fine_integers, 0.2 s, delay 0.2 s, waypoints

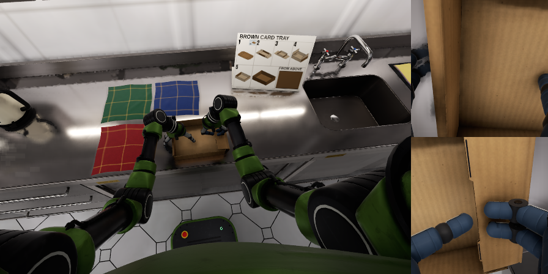R 554 -129 54, 0 -19 -98, -1 -98 19, 11, tips 0 -15 130, 12 13 130, -12 14 130. L 556 60 15, 1 0 -100, -1 -100 0, 126, tips 0 75 145, 12 -74 147, -12 -74 146. Base. Camera 96 -9 873, 48 -7 -88, -15 -99 0
55396,-12921,5381,29512,-123,14,1146,0,-1520,12959,1151,1292,12987,-1152,1380,13005,55615,6032,1528,31401,-162,149,12610,0,7536,14533,1152,-7430,14655,-1151,-7386,14644,0,0,0

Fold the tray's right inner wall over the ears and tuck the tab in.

55445,-13168,5136,28842,-220,15,1287,0,-1544,12986,1151,1592,13187,-1151,1531,13098,55437,6150,909,31634,67,-49,11685,0,6920,14824,1152,-7350,14666,-1151,-7376,14664,-1,0,0
